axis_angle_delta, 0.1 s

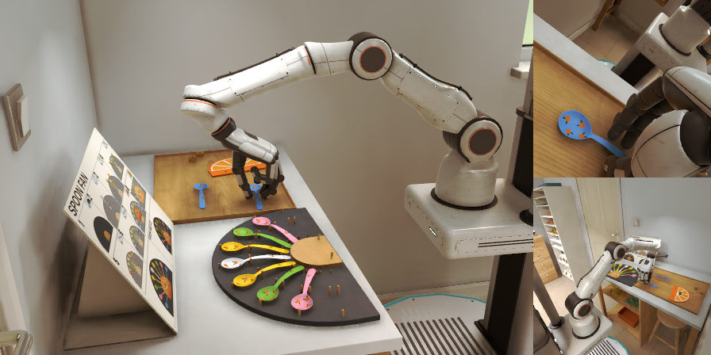R 617 -47 31, 0 -1 -100, -100 -9 0, 19, tips 21 46 177, 33 86 178, 9 86 178, -14 57 94, -30 55 84. Base. Camera 732 1252 627, -10 -91 -39, -99 12 -2

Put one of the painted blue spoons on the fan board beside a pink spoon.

position: 0.0 0.0 -0.6; rotation: 0.13 -0.93 -0.33 0.1; gripper: 1.8; thumb: 0.0 0.0 0.0; index: 0.0 0.0 0.0; middle: 0.0 0.0 0.0; ring: 0.0 0.0 0.0; little: 0.0 0.0 0.0
base: 0.0 0.0 0.0
